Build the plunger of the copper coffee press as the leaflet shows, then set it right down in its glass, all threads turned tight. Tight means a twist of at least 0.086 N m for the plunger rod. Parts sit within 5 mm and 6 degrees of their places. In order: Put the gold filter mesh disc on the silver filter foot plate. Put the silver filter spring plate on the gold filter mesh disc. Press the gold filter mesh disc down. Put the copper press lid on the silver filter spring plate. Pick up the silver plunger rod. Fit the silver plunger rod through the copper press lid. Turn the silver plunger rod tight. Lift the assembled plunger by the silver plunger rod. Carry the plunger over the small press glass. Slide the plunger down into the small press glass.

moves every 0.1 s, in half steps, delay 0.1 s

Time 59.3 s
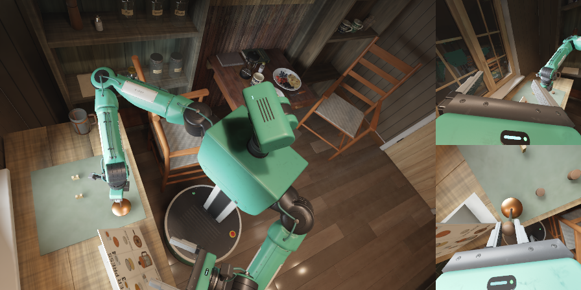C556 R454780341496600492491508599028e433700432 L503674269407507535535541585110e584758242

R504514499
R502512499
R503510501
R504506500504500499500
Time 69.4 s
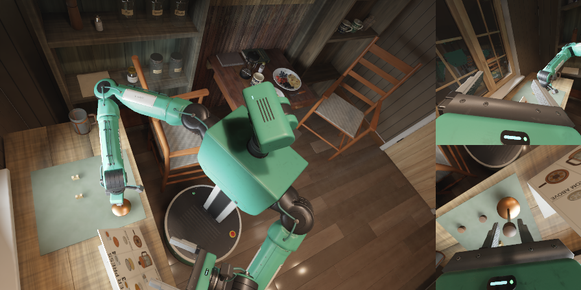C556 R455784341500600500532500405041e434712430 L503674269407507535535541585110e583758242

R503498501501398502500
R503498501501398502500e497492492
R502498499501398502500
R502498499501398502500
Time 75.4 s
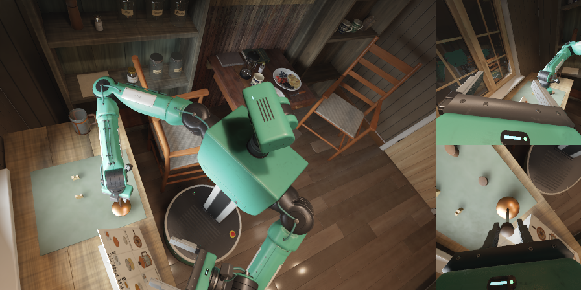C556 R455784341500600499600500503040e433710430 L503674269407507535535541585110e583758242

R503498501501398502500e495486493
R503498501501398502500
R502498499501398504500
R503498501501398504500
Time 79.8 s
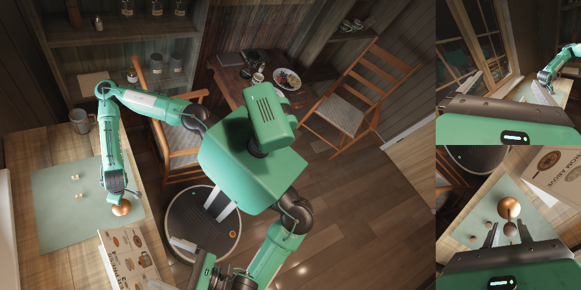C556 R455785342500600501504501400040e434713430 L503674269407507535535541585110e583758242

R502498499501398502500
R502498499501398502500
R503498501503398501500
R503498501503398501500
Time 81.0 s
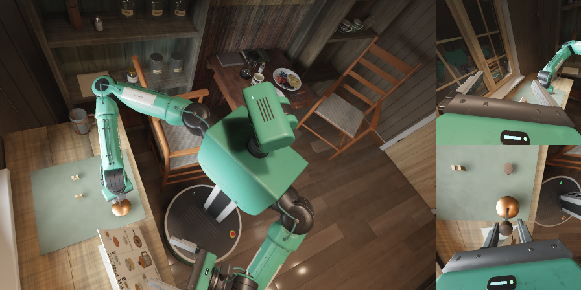C556 R455785341500600499569500572040e433708429 L503674269407507535535541585110e583758242

R503498501501398504500
R503498501501398504500
R503498501501398502500
R503498501501396502500
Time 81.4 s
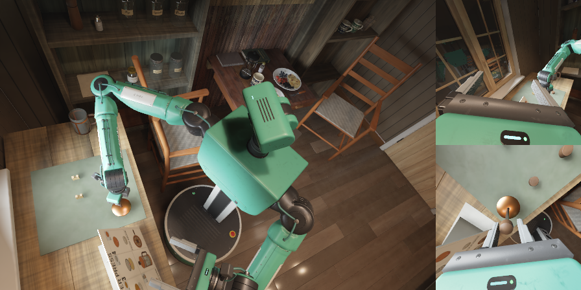C556 R455785341500600499498501600040e432706429 L503674269407507535535541585110e583758242

R503498501503396501500
R502498499503412501481e495492491
R502498499500484500500
R504498499497562499500
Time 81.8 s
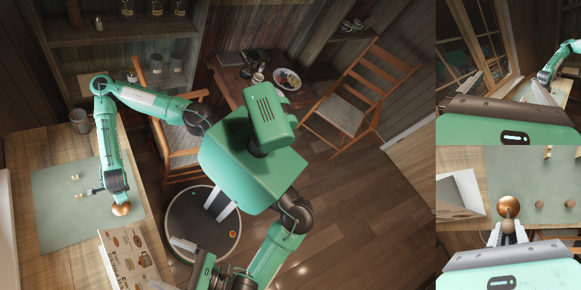C556 R455785342501600500450500586028e432705428 L503674269407507535535541585110e583758242

R504498500497598499500
R503498501499602498500e500504496
R503498501499602498500
R503498501499602498500
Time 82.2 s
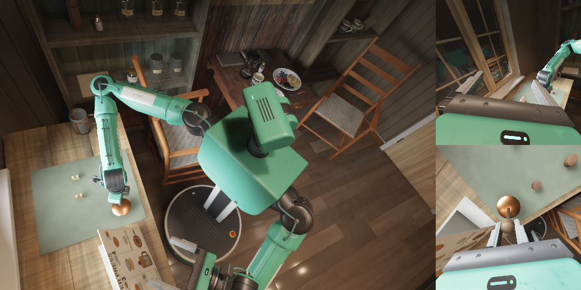C556 R455785341501600499523501597028e432706429 L503674269407507535535541585110e583758242

R503498501500602500500
R503500501499602498500
R503500501499604498500
R503500501501604497500e499506496
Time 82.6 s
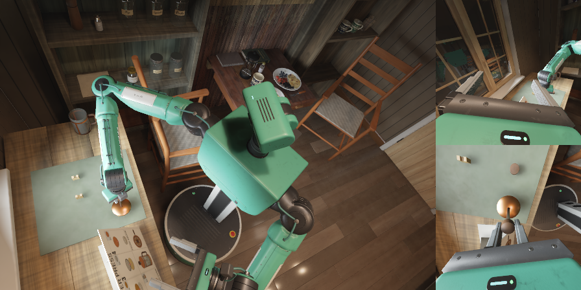C556 R455784341499600499585501553028e433708430 L503674269407507535535541585110e583758242

R504500500499602498500
R504500500499602498500
R503500501499602496500
R503500501499602496500e501506497
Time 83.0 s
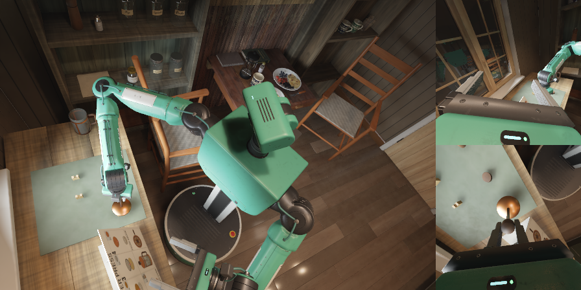C556 R455784341499600500598501478028e433710430 L503674269407507535535541585110e583758242

R504500500499602498500
R504500500499602498500
R503500501497604499500
R503500501497602499500
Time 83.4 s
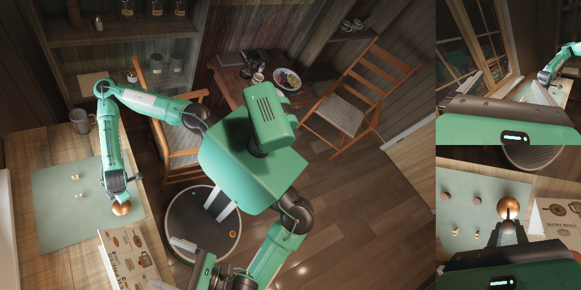C556 R455784341499600500553501415028e434712430 L503674269407507535535541585110e584758242

R503500501499602498500e499506498
R503500501499602498500
R503500501499604498500
R503500501499602498500
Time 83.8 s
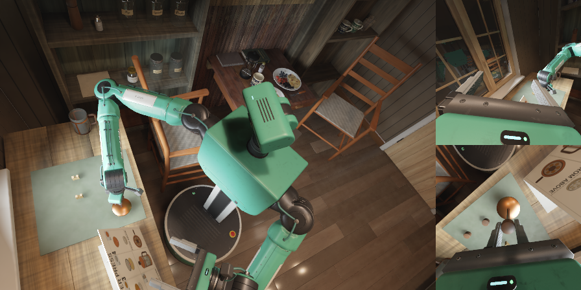C556 R455785342500600500478500402028e434714430 L503674269407507535535541585110e583758242

R504500500499602498500
R504500500500596500500e500506496
R504500500500560500500
hold
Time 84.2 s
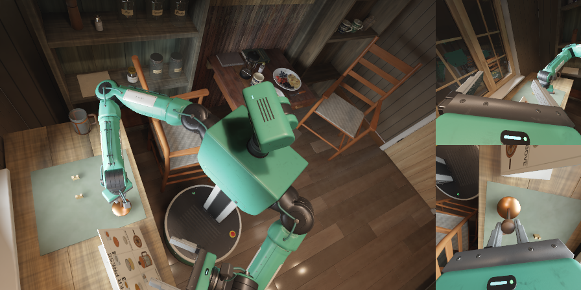C556 R455785342500600500424500435028e435715431 L503674269407507535535541585110e584758242

hold
hold
R502500499500456500513
R502500499503412501500
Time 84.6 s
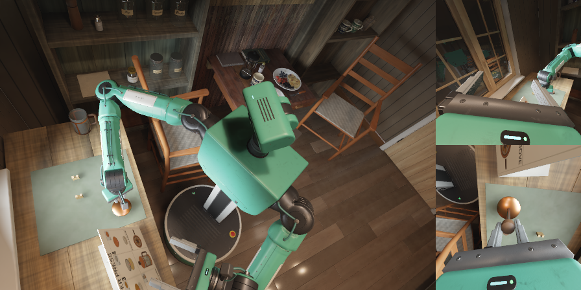C556 R455785342500600500432500427037e435715431 L503674269407507535535541585110e584758242

R503498501503398501500
R503496501501396502500
R503498501501396502500e494488496
R502498499501398502500
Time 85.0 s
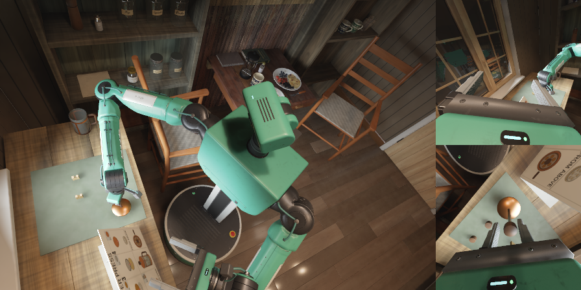C556 R455785342500600500504500400041e434713430 L503674269407507535535541585110e583758242

R502496499501398502500
R503498501503398501500
R503498501503398501500
R502498499501398502500
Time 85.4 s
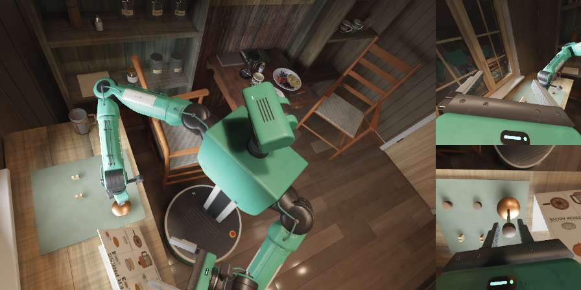C556 R455785342500600500573500432041e434711430 L503674269407507535535541585110e583758242

R502498499501398502500e496488495
R504498500501398502500
R504498499501398502500
R503498501503398501500
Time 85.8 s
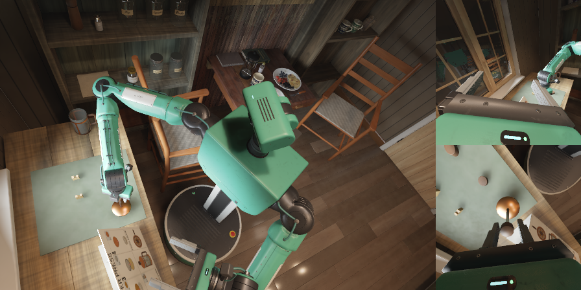C556 R455785341500600499600500502041e433709429 L503674269407507535535541585110e584758242

R502498499501396502500
R502498499501398502500e495490493
R503498501501398502500
R503498501501398502500
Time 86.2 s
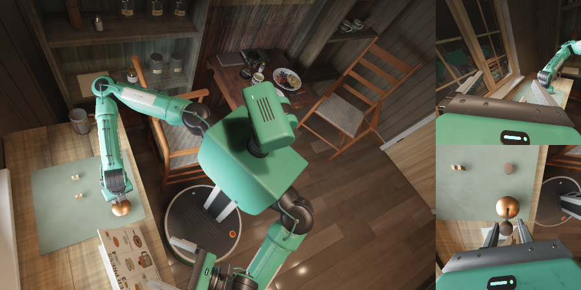C556 R455785341500600499569500572041e433707429 L503674269407507535535541585110e584758242

R503498501501398502500
R503498501501396502500
R503498501501396504500e495488491
R504498499501398502500
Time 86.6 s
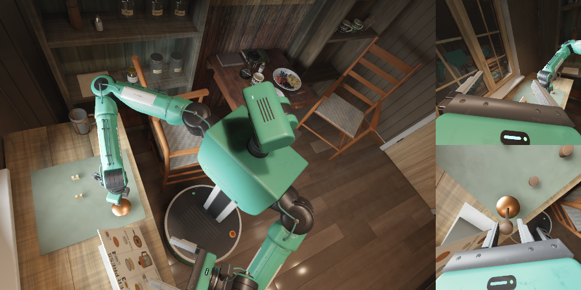C556 R455785342500600500497500600041e432706428 L503674269407507535535541585110e584758242

R504496499501398502500
R503498501501412502480
R503498501500484500500
R502498499500562500500
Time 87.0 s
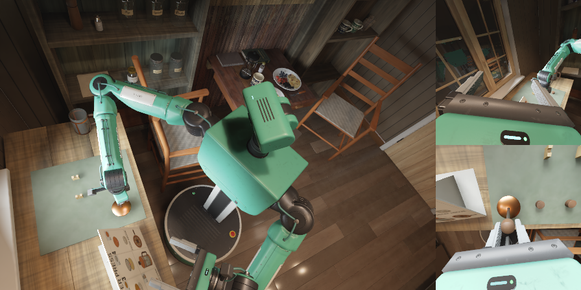C556 R455785342501600500450501587028e432705428 L503674269407507535535541585110e583758242

R502498499499596498500
R503498501499602498500e500502500
R503498501499604498500
R503498501500604500500
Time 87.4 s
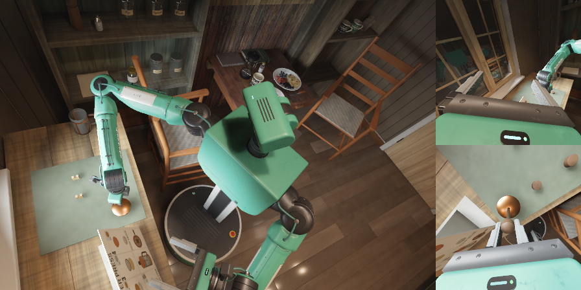C556 R455785341501600499523501597028e432706429 L503674269407507535535541585110e584758242

R503498501500602500500
R503500501499602498500
R503500501499604498500
R503500501499602498500e500508496
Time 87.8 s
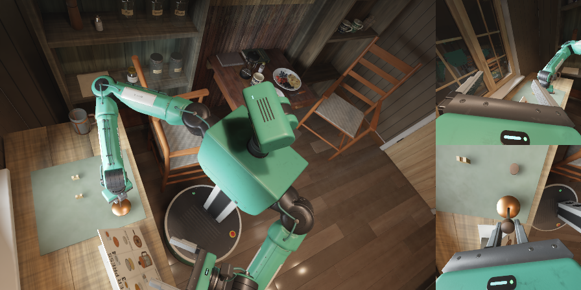C556 R455785341499600499585501552028e433708429 L503674269407507535535541585110e584758242

R504500500499602498500
R505500502499602498500
R503500503499602496500
R503500501499602496500e499502498
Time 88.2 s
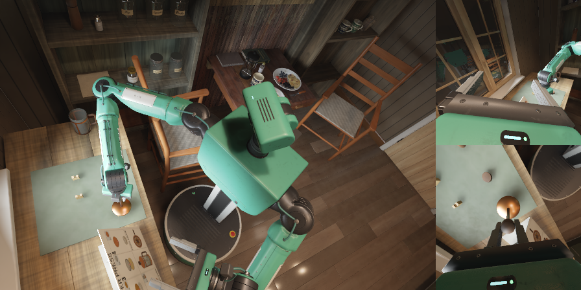C556 R455785341499600500597501478028e433710430 L503674269407507535535541585110e583758242

R504500500499602498500
R504502500499604498500
R503500501499604498500
R503500501497602499500
